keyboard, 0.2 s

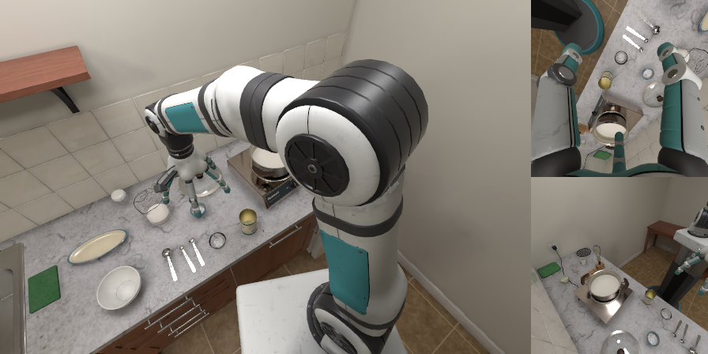R -201 559 404, 1 100 0, -21 0 98, 158, tips 0 -89 147, 86 -28 147, 52 71 147, -52 71 147, -86 -28 147. Base. Camera 1001, 0 79 62, 100 0 0

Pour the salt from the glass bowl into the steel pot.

> a1 w2 thumb 0 9 0 index -2 1 0 middle -2 -2 0 ring 2 -2 0 little 2 1 0
